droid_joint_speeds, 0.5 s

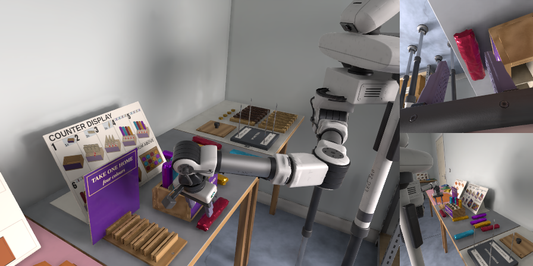R joints -66 89 83 71 73 107 -60, 730 247 99, -21 -32 -92, 77 -63 4, 51. Torso joints 587. Base. Camera 819 915 633, -11 -91 -40, -99 10 3

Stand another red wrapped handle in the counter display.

[0.01, -0.01, 0.02, -0.03, -0.01, 0.01, -0.06, 0.54, 0.000, 0.000, 0.000, 0.000]
